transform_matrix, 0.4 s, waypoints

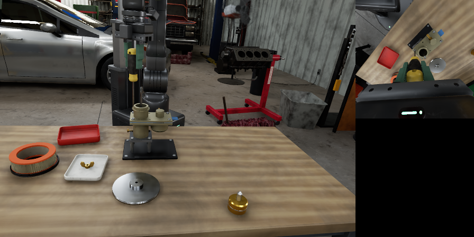R 279 -332 293, 0 0 -100, 99 13 0, 32. Base. Camera 863 -846 439, -56 73 -39, 77 63 7
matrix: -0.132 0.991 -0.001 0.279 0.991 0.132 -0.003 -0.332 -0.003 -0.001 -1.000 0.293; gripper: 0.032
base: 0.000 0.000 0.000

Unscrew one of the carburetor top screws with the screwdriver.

matrix: 0.714 0.700 -0.010 0.281 0.700 -0.714 -0.001 -0.333 -0.008 -0.007 -1.000 0.292; gripper: 0.022
